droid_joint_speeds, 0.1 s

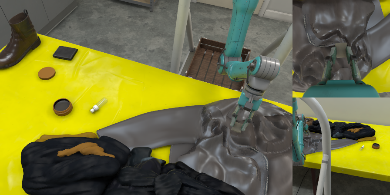R joints -18 11 127 -10 -113 19, 802 121 131, 43 -2 -90, -11 -99 -3, 29. Camera 1387 -35 894, -58 -22 -78, -37 93 1

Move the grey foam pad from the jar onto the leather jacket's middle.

[-0.04, -0.03, -0.06, -0.01, 0.03, 0.05, 0.70]
